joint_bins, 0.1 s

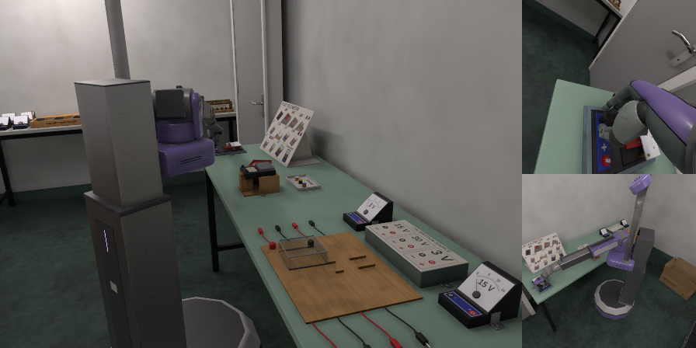R joints -44 79 259 -13 -44 21, 660 569 45, -1 -2 -100, 87 49 -2, 24, tips 14 28 122, 24 67 123, 7 68 123, -8 29 71, -16 30 61. Torso joints 696. Base. Camera -778 -1274 606, 67 68 -31, 71 -71 -4

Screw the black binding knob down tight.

133 128 132 163 122 69 66 128 128 128 128 128 128 128 128 128 127 129 130 128 128 128 128 128 128 128
